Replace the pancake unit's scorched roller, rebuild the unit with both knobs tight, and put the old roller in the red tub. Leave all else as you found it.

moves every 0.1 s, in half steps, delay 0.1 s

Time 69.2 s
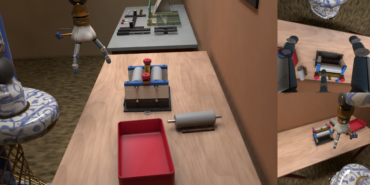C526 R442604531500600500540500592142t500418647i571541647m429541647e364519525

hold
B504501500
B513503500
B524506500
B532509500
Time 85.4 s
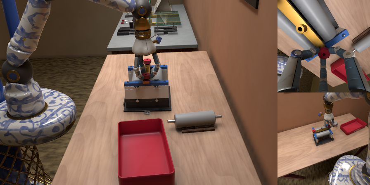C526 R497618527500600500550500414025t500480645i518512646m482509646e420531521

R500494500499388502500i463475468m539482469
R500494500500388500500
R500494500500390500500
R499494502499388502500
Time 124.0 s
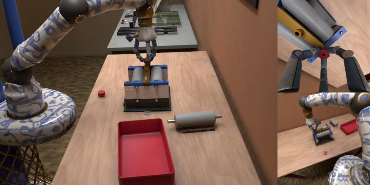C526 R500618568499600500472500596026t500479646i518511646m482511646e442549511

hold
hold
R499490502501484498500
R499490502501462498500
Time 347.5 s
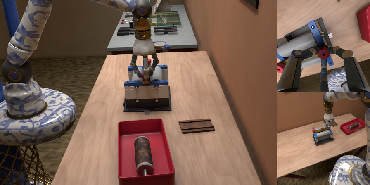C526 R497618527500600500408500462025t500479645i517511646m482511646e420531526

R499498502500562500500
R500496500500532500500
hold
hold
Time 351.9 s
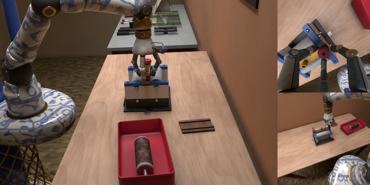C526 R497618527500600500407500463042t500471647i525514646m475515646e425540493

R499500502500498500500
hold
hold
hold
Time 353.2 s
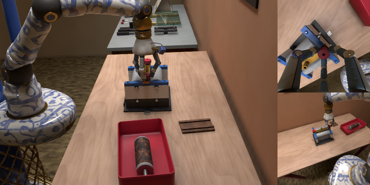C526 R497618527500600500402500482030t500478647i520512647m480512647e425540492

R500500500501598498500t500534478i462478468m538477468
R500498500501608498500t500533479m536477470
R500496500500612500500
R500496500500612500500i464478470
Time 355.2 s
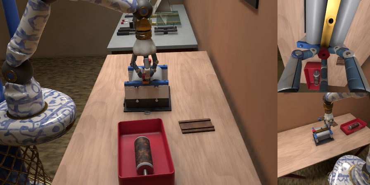C526 R498619527499600500581501442025t500480646i518511645m483512645e421531517

R498496499500612500500
R497496501500612500500
R497494501498612499500
R497494501500612500500
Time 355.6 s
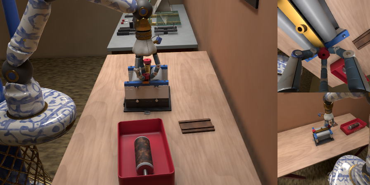C526 R498619527500600500514500401025t500480646i518511645m483512645e420531521

R497494501500610500500
R497494501500612500500
R499494502500612500500
R499494502500612500500
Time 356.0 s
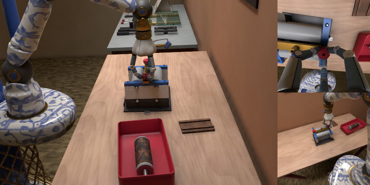C526 R498619527500600500438500422025t500479646i518511645m483512645e420531524

R497494501500606500500
R497494501498588499500
R499494502498562499500
R499494502500532500500
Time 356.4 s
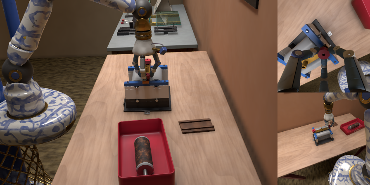C526 R497619527500600500402500480025t500479646i518511645m483512645e420531527

Ri464478469m533474470
R498494499500502500500
hold
hold
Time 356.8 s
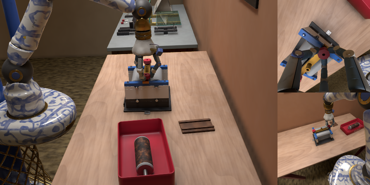C526 R497619527500600500401500488025t500479646i518510645m483512645e420531527

R499494502500504500500t500525486i471482479m526478479
R499494502500506500500t500509496i489493495m510492495e499500509
R499496502t500499500i500501500m499500500e500502512
R500498500500498500500t500499500i500501500m499500500
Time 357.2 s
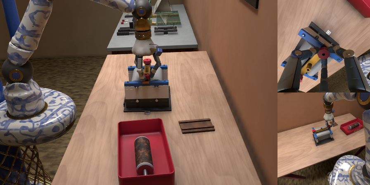C526 R497619527500600500400500491028t500478646i520510646m483513646e420531529

R500498500500482500500t500499500i500501500m498500500
R500500500500460500500t500499499i501501499m498500499
R498500499500430500500t500495500i503502500m496502500
R498500499499406502500i504502499m495502500
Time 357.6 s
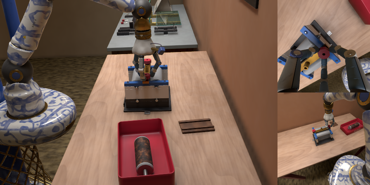C526 R497619527500600500407500463034t500475646i522513646m480513645e420531528

R500498500499396502500i504502500m496501501
R500500500500394500500t500498500i502501500m497500501
R500500500500394500500i501500501
R500498500500394500500
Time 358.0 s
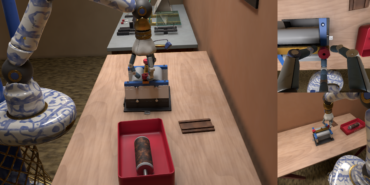C526 R497619527500600500458500409042t500471646i525515646m475514646e420531525

R500498500500392500500
R498500499500392500500
R500500500500394500500
R500498500499398502500
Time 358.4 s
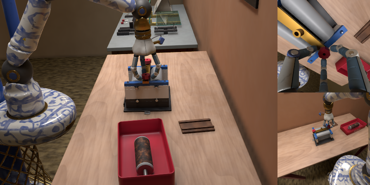C526 R497619527500600500534500406042t500471646i526514647m475514647e420531521

R500498500499416502500
R500500500500442500500
R500500500500470500500
R500500500500490500500
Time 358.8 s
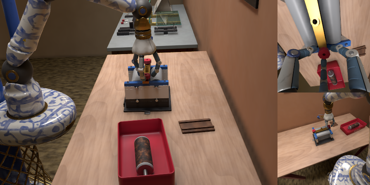C526 R497618527500600500572500430042t500471646i526514647m475514647e420531520

hold
hold
R499500497500504500500t500504500i495498500m504497500
R501500496500506500500
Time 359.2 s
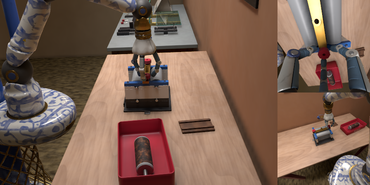C526 R497619527500600500572500430040t500472646i525514647m476514647e420531520

R499500497500506500500t500504500i495497500m504498500
R500500500500506500500t500504500i495497500m505498500
R500498500500510500500t500504500i495497500m505498500
R500498500500516500500t500504501i500500499m502499500
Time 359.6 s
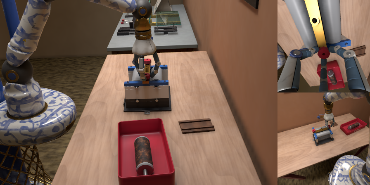C526 R497618526500600500568500426030t500476647i520512647m480512647e420531520

R500500500500526500500t500506497i490494495m509495495
R500500500500540500500t500519490i474486484m524485484
R500500500501562498500t500530481i462479470m535478471
R500498500501582498500t500532480i459479467m536477469
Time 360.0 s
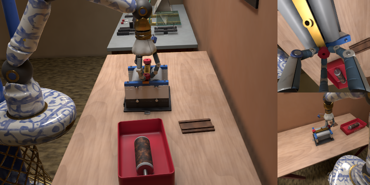C526 R497619526500600500543500410026t500478646i520509646m484511645e420531521

R502496501500592500500
R503496499500592500500i458480467m534477471
R503496499501574498500i458482467
R504496498501554498500m532476471
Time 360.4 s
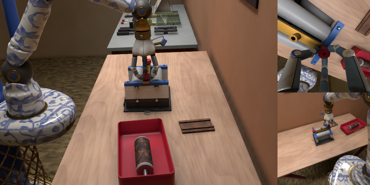C526 R497619527500600500485500401026t500479645i522507646m487513645e420531524

R506496499500530500500i456484467m530474472
hold
Ri455487467m528471472
Ri454487466
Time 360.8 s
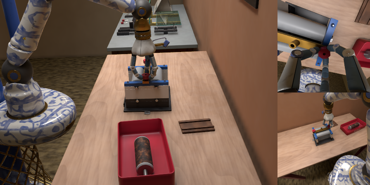C526 R497619527500600500473500404027t500478645i523506646m487515645e420531524

Rt500524487i462486475m526478479
Rt500509496i486496494m509491495
R504494498t500499500i500500501m499500500
Rt500499500i501501500m499500500
R504494498t500499500i501501500m499500500
R501486498t500499499i502502499m500500499
R501474498t500495500i505504500m495502499
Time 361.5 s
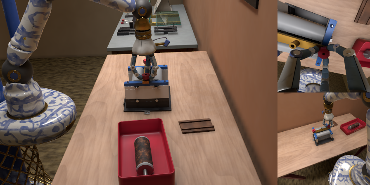C526 R497618527500600500472500404032t500476646i524506646m484516646e420531524

R498452499t500488500i508509500m486504499
R497434501t500483501i511511501m481506501
R493422500t500482501i513512500m480507501
R488424500t500482500i514512500m482507501
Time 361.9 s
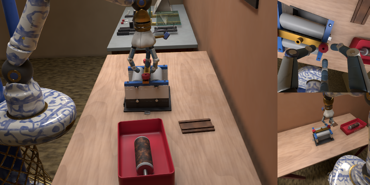C526 R497607527500600500472500404059t500461646i533516647m469520646e417529524

R482438498t500483500i515511500m484508500
R475456498t500489500
R477472499t500495500m494503500
R481482500m497501500
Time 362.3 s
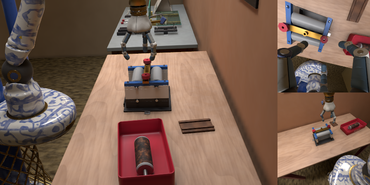C526 R493595526500600500472500404097t500442647i549528647m452529647e411526523

R491490499
hold
R498498499
hold
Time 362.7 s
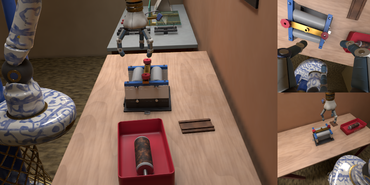C526 R491593526500600500472500404099t500442647i550529647m450529647e410526523

hold
hold
hold
R500500500
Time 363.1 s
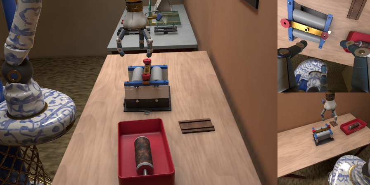C526 R491593526500600500472500404099t500442647i550529647m450529647e410526523

hold
hold
hold
hold
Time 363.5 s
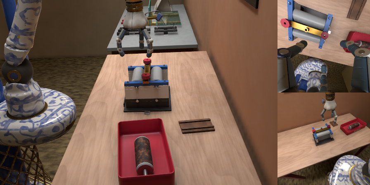C526 R491593526500600500472500404099t500442647i550529647m450529647e410526523

done
